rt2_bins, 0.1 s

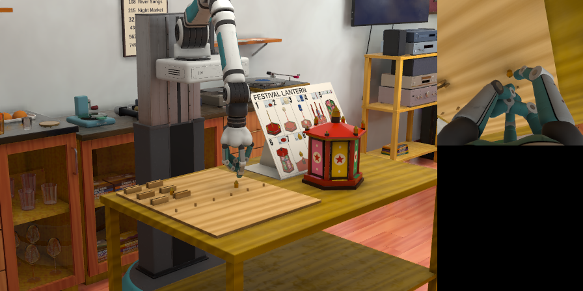R 572 -243 62, 0 0 -100, 98 20 0, 26, tips 0 18 119, 23 -7 146, -14 -16 90, -14 20 147, 0 1 133. Base. Camera 1928 -1527 605, -73 65 -24, 67 75 0

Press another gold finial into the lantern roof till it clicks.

0 128 128 128 128 128 128 240 128 107 151 124 128 128 140 147 165 130 125 128 110 122 140 128 128 128
